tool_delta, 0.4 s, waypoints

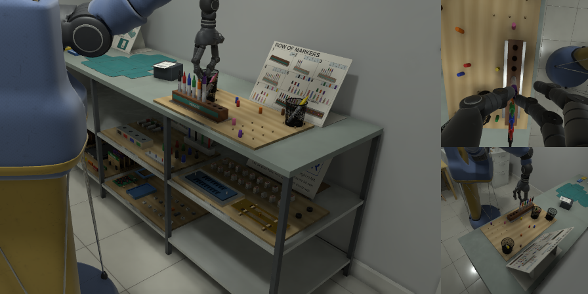R -38 469 1693, -2 100 -2, -74 -2 -67, 15, tips 0 -10 177, 15 45 178, -15 10 178. Base. Camera 1462, 2 43 90, 100 -4 0

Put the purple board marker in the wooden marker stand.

R499499522501500500485t500502499i500500500m500496498 B500500500
